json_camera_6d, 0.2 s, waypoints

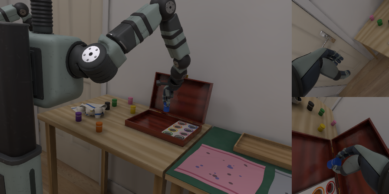R 102 30 1125, -7 95 30, -14 -31 94, 22, tips 13 22 104, 21 56 105, 5 57 105, -9 36 47. L -535 -232 1305, -8 95 30, -60 20 -78, 36, tips 13 -15 104, 18 -64 105, 4 -64 105, -10 -64 102. Base. Camera 470, 8 -95 -30
{"right": {"position": [0.102, 0.030, 1.125], "rotation": [-0.988, -0.023, -0.150, -0.136, -0.309, 0.941], "gripper": 0.022, "thumb": [0.013, 0.022, 0.104], "index": [0.021, 0.056, 0.105], "middle": [0.005, 0.057, 0.105], "ring": [-0.009, 0.036, 0.047]}, "left": {"position": [-0.535, -0.232, 1.305], "rotation": [0.797, 0.239, -0.555, -0.599, 0.198, -0.776], "gripper": 0.036, "thumb": [0.013, -0.015, 0.104], "index": [0.018, -0.064, 0.105], "middle": [0.004, -0.064, 0.105], "ring": [-0.010, -0.064, 0.102]}, "base": [0.000, 0.000, 0.000]}

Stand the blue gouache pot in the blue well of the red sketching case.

{"right": {"position": [0.193, 0.048, 1.091], "rotation": [-0.969, 0.005, -0.246, -0.235, -0.309, 0.921], "gripper": 0.007, "thumb": [0.014, 0.036, 0.100], "index": [0.019, 0.048, 0.103], "middle": [0.005, 0.050, 0.102], "ring": [-0.009, 0.035, 0.047]}, "left": {"position": [-0.535, -0.232, 1.306], "rotation": [0.805, 0.243, -0.541, -0.587, 0.200, -0.784], "gripper": 0.038, "thumb": [0.013, -0.014, 0.104], "index": [0.018, -0.065, 0.105], "middle": [0.003, -0.065, 0.104], "ring": [-0.010, -0.064, 0.102]}, "base": [0.000, -0.001, -0.001]}
